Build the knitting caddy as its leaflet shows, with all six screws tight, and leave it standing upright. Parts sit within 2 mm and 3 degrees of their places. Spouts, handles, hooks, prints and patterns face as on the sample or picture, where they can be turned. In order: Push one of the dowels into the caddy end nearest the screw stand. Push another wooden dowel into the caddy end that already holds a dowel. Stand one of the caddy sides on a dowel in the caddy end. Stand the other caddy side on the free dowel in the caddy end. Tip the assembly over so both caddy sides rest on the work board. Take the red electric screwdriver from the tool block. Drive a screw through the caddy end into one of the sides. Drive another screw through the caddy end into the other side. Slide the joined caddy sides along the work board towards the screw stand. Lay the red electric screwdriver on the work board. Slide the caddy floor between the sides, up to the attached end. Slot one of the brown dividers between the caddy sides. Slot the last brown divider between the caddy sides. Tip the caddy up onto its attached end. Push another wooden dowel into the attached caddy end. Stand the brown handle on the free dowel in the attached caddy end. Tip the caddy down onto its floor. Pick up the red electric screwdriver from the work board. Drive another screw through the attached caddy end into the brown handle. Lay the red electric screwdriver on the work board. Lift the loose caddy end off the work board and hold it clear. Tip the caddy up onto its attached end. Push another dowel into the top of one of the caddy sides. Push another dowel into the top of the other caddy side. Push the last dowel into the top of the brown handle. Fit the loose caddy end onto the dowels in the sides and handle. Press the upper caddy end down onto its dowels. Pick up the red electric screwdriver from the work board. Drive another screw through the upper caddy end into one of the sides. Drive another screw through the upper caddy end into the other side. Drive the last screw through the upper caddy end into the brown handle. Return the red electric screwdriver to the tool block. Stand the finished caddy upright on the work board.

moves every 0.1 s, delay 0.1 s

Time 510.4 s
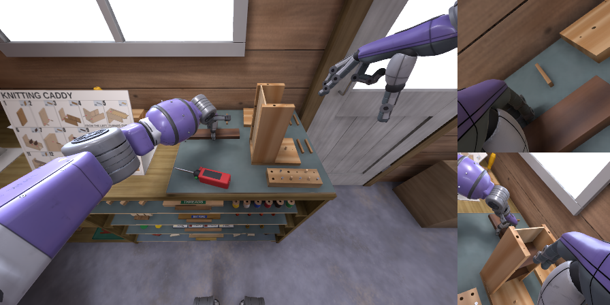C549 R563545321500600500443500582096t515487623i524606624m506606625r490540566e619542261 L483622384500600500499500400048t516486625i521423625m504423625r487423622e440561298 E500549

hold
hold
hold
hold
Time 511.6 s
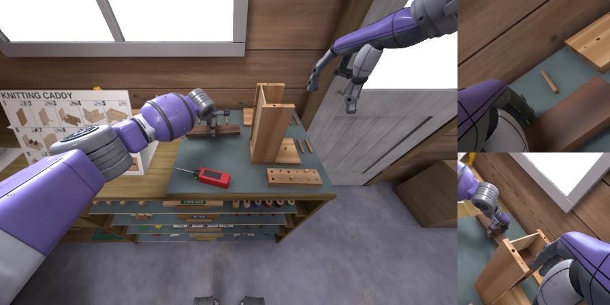C549 R548543326500600500460500592069t515504626i523588625m506588625r490540566e609541276 L483614383505600503503503400048t516486624i521423625m504423625r488423622e434560297 E500549

R454491515500518500500t500502498i500488500m500488500e470472535 L498485487507493488500e470505489
R456491515500518500500t499507499i500495500m500490500e471465529 L499487485507492487500e472507487
R456492514501518500500t499510500i500495500m500495500e468461525 L499487485508492486500e473510484
R456493514501518500500t500511500i500496500m500497500e466460522 L498489485508492485500e476513483
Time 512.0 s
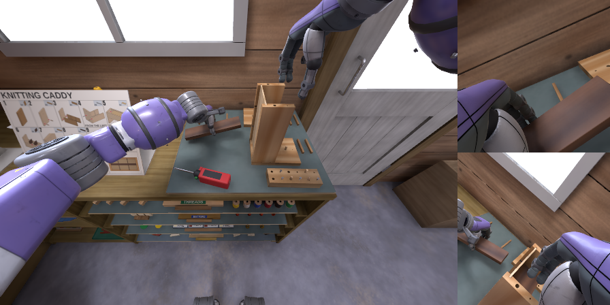C549 R529539332500600500486500599052t515510624i523578625m506576625r490540566e596527289 L483608377523596516516513402048t515486624i521423625m504423625r488423622e422563291 E500549

R456492515500518500500t500502500i500498500e462458518 L498487485508492485500e479513482
R455492515500518501500t501513498i500492499m500492498r500500499e457456515 L499488484508492485500e482514482
R455492515501518501500t500503500i500499500m500499500r500500501e453456510 L499488485508492486500
R456492515501518500500t500502500i500499500m500499500e450462507 L500489485508492486500
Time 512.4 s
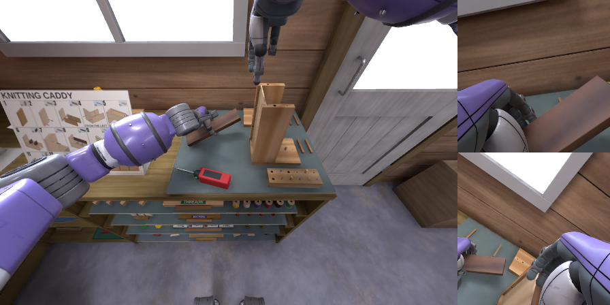C549 R510536339500600500513500599035t515520624i523571625m506571624r490540565e577509296 L483602371540586531531519407048t515486624i521423625m504423625r488423622e414569284 E500549

R457491515500518500500t500499500i500503500m500504501r500500501e445467504 L499488485508491486500
R456492514500517500500i500502500e440472501 L499489485508491485500
R459493513501516500500t500501500e442478497 L500490485508492485500
R463493512501515500500e445488496 L500489485508492486500
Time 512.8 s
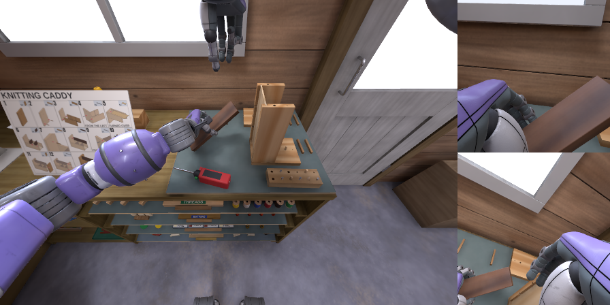C549 R492532345501600499538500593040t515519624i524574625m506574625r490540566e552497296 L483597366552571547547522414048t515486624i521423625m504423625r488423622e411576276 E500549

R472495510501512501500 L500489485508492486500
R482497506501507501500 L500489485508492486500
R491498503501503500500 L501489485508492486500
R498499501500501500500 L502489485508492486500
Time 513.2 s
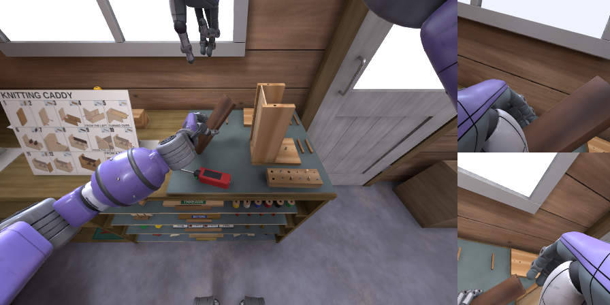C549 R483530348500600500549500587040t515519624i524574625m506575625r490540566e538496295 L484591360559553561561521424048t515486624i521423625m504423625r488423622e411584267 E500549

L501490485508491485500e508518483
L501490485509491485500
L501489486509492486500
L502489485508492486500
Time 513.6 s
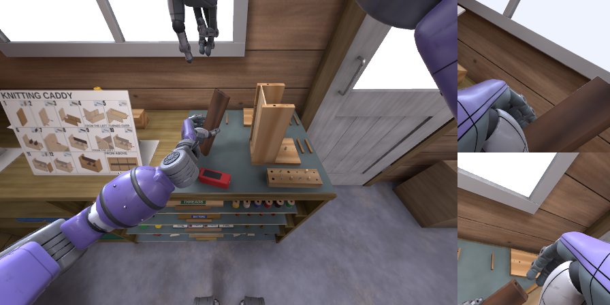C549 R483531348500600500549500587040t515519624i524574625m506575625r490540566e538496295 L484586354559532574574515434048t515486624i521423625m504423625r488423622e415592260 E500549

L501489486508491486500
L502490486508492486500e516516486
L501490487508492486500e516514487
L502491487507493487500e516512488
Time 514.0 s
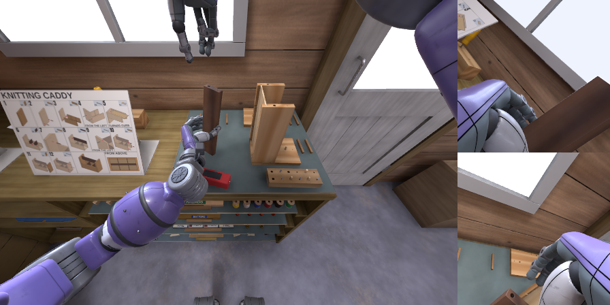C549 R483531348500600500549500587040t515519624i524574625m506575625r490540566e538496295 L484581348554511583584506445048t515486624i521423625m504423625r488423622e421599254 E500549

L501492490506494490500
L501495494504496494500
hold
hold
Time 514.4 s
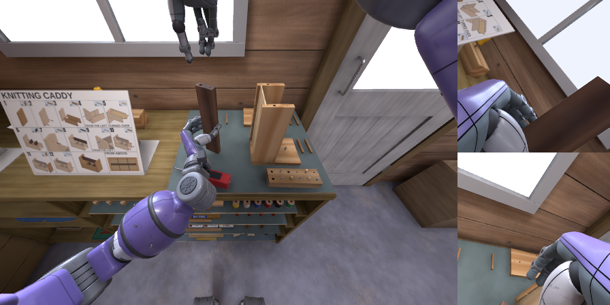C549 R483531348500600500549500587040t515519624i524574625m506575625r490540566e538496295 L484578345549500587587500451048t515486624i521423625m504423625r488423622e426602251 E500549

hold
hold
R500507500
R499515499
R499526499500501499500
